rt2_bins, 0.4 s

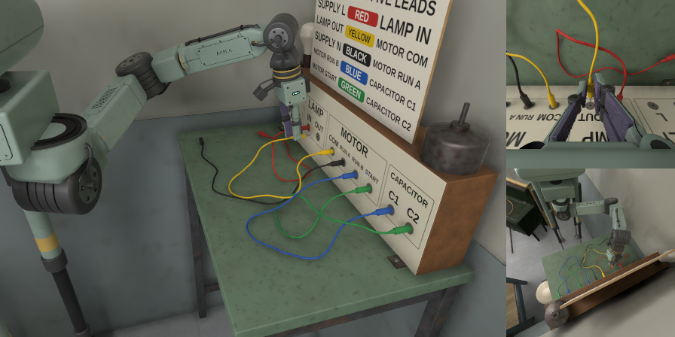R 721 211 99, 20 3 -98, -12 99 0, 11. Base. Camera 465 -607 504, 15 84 -52, 98 -17 1

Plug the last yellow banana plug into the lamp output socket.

0 134 128 123 128 128 128 255 128 128 128
